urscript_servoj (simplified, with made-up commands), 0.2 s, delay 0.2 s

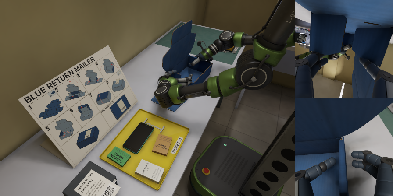R joints -7 -11 86 57 -50 46, 505 -102 34, 66 7 -75, 10 -99 -1, 34, tips 0 -26 129, 12 25 131, -12 25 130. L joints 20 0 59 91 -70 151, 439 107 87, -3 -99 -12, 100 -2 -10, 78, tips 0 48 146, 12 -48 147, -12 -47 147. Torso joints 707. Base. Camera 13 850 667, 50 -56 -66, -74 -67 1
right: servoj([-0.1138, -0.1874, 1.4999, 0.9916, -0.8735, 0.8089])
right: rq_move(187)
right: set_thumb([0.000, -0.026, 0.129])
right: set_index([0.012, 0.025, 0.131])
right: set_middle([-0.012, 0.025, 0.130])
left: servoj([0.3547, 0.0050, 1.0361, 1.5964, -1.2170, 2.6320])
left: rq_move(96)
left: set_thumb([0.000, 0.048, 0.146])
left: set_index([0.012, -0.048, 0.147])
left: set_middle([-0.012, -0.047, 0.147])
set_torso([0.707])
set_base([0.000, 0.000, 0.0000])

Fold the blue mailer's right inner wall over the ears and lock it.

right: servoj([-0.1364, -0.2468, 1.7470, 0.7965, -1.0610, 1.1503])
right: rq_move(119)
right: set_thumb([0.000, -0.042, 0.144])
right: set_index([0.012, 0.043, 0.146])
right: set_middle([-0.012, 0.043, 0.146])
left: servoj([0.4082, -0.0245, 1.1437, 1.5214, -1.2527, 2.7385])
left: rq_move(44)
left: set_thumb([0.000, 0.066, 0.143])
left: set_index([0.012, -0.056, 0.147])
left: set_middle([-0.012, -0.053, 0.147])
set_torso([0.706])
set_base([0.000, 0.000, 0.0002])
